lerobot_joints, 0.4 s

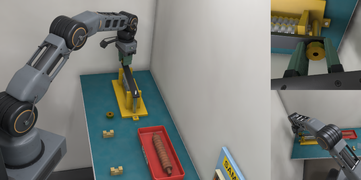R joints 14 49 59 0 71 25, 634 -148 128, 0 0 -100, 64 77 0, 30. Torso joints 469. Camera -534 -580 898, 76 24 -60, 35 -94 6
{"j1.pos": 14.4, "j2.pos": 49.4, "j3.pos": 59.2, "j4.pos": -0.2, "j5.pos": 71.1, "j6.pos": 25.2, "grip.pos": 32, "t1.pos": 469.0}

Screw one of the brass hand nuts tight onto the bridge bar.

{"j1.pos": 14.3, "j2.pos": 49.2, "j3.pos": 59.7, "j4.pos": -0.4, "j5.pos": 71.1, "j6.pos": 78.0, "grip.pos": 45, "t1.pos": 469.0}
